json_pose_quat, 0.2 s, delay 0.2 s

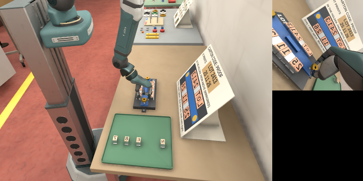R 383 -179 60, -5 -24 -97, 98 -19 0, 12, tips 15 28 124, 16 65 126, 6 44 66. Base. Camera 296 -849 671, 5 77 -63, 99 -11 -5
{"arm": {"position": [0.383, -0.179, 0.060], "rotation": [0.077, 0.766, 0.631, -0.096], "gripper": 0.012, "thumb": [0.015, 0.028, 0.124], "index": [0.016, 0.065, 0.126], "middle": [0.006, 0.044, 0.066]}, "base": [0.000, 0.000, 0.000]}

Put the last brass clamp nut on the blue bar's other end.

{"arm": {"position": [0.384, -0.178, 0.057], "rotation": [0.078, 0.766, 0.631, -0.096], "gripper": 0.000, "thumb": [0.016, 0.035, 0.123], "index": [0.016, 0.059, 0.124]}}
